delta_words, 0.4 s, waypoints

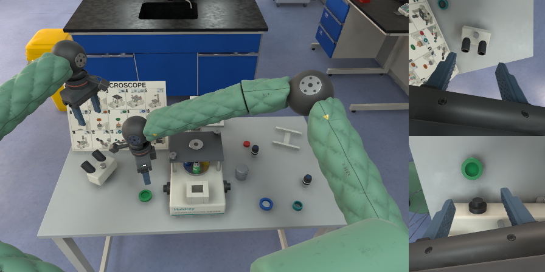R -194 809 622, 0 100 0, -28 0 96, 70. L -359 607 696, 0 100 0, -44 0 -90, 61. Camera 950, 1 71 71, 100 -2 0

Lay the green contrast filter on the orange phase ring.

R left 17 down 84 near 12 ccw 2 L near 1
